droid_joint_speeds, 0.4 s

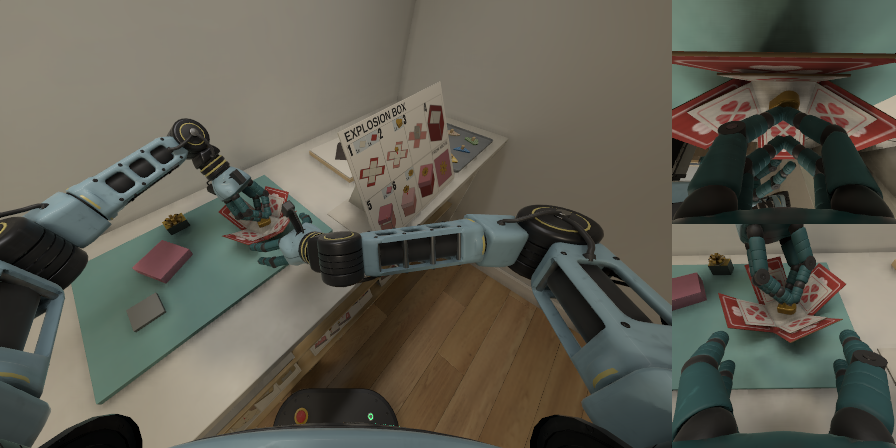R joints 77 22 -93 120 -156 61 -20, 444 120 873, 60 58 -56, 69 -72 0, 112, tips 18 -66 131, 19 66 131, -19 66 131, -19 -66 131. L joints 77 45 -73 70 -66 91 5, 527 192 861, -20 -54 -82, 94 -35 0, 0, tips 19 4 129, 19 -5 130, -19 -4 130, -19 5 130. Torso joints 582. Base. Camera 131 1 1279, 66 0 -75, 0 -100 0

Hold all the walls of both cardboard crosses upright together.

[-0.37, 0.40, 0.06, -0.19, -0.44, -1.12, -0.30, 0.00, 0.000, 0.000, 0.000, 0.000, 0.000, 0.000, 0.000, 0.000, 0.000, 0.000, 0.000, 0.000, 0.00, 0.00, 0.00, 0.00, 0.00, 0.00, 0.00, 1.00, 0.000, 0.000, 0.000, 0.000, 0.000, 0.000, 0.000, 0.000, 0.000, 0.000, 0.000, 0.000, 0.001, 0.000, 0.000, 0.000]
